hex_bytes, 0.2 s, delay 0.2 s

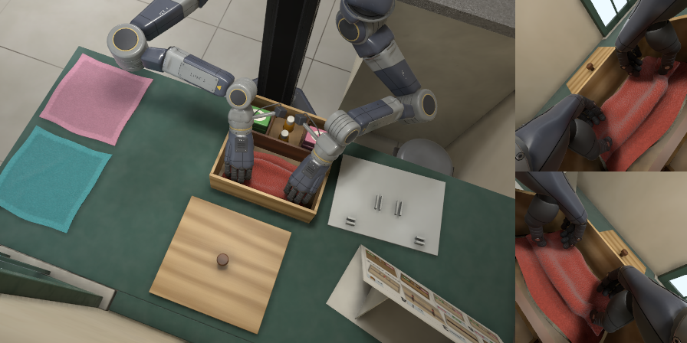R 34 1083 425, 0 100 -4, 1 -4 -100, 34, tips 15 21 124, 21 70 125, 4 71 125, -12 71 122, -28 73 109. L 180 1083 373, -1 100 -3, 63 3 77, 32, tips 15 -24 124, 21 -70 125, 4 -70 125, -13 -71 122, -27 -73 109. Base. Camera 1130, 6 93 36, 100 -7 0

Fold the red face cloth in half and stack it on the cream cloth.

8037FC8278008008008778008008008008008008008008008007F28008007F28007FD80182A80080080097D7FF80F805800800800800800800800800800800800800800800800
